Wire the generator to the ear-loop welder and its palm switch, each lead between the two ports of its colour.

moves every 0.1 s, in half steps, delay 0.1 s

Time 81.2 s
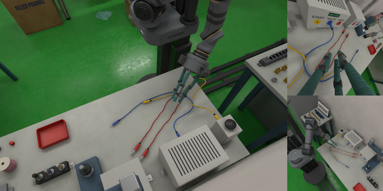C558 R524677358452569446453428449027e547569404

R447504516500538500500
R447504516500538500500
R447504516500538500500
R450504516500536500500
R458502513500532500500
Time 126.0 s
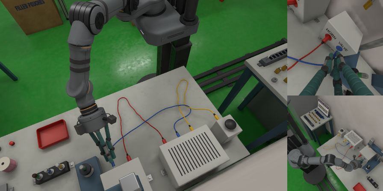C558 R457682292531567433527426438014e448590381

R505500487
hold
hold
hold
hold
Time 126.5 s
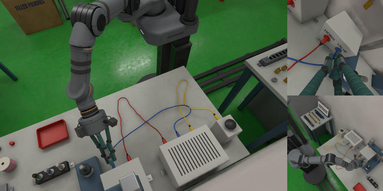C558 R458683291530568433527427438014e449591380

R509498484
R515498474
R517498470
R518498467
R518498467
R517498470
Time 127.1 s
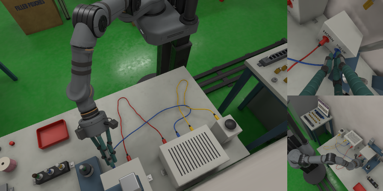C558 R459683289530569434527428437014e451592378

hold
hold
hold
hold
R512496482
R509498489494498499500
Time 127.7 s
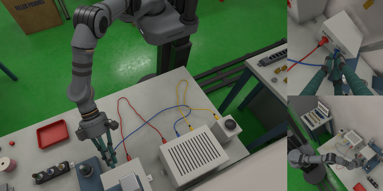C558 R459683289530569434527428437014e451592378

R505498496
R502498501
R502498501
hold
hold
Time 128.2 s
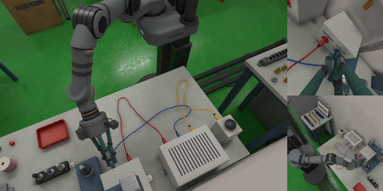C558 R459683289530567433527426438014e450592379

hold
R502498501500498500510
hold
hold
hold
hold
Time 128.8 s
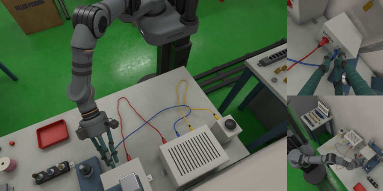C558 R459682289531568433528426439024e450591379

hold
hold
R494482510
R491464520500500500540
R486454529500502500540
R486452533500500500540
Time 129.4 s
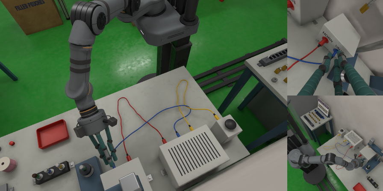C558 R458677292530567433528426439027e449585383

R483446543500500500539
R479438550
R476434555
R477438554
R481450542
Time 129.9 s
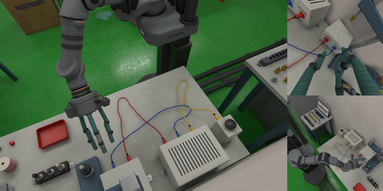C558 R452661304530567432528426439069e447570395

R486466529
R494482515
hold
hold
hold
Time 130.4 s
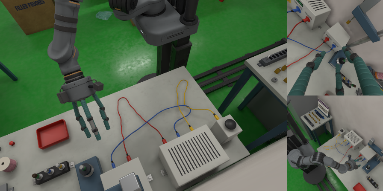C558 R450655310530567432528426439070e446566400

hold
hold
hold
hold
hold
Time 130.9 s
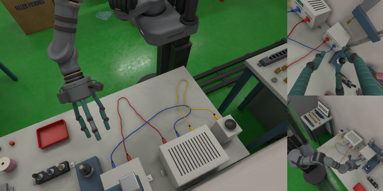C558 R450655310530567432528426439070e446566400

hold
hold
hold
hold
hold
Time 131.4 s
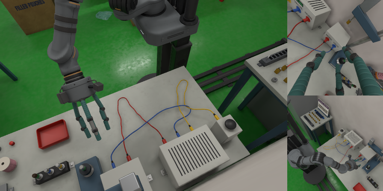C558 R450655310530567432528426439070e446566400

done
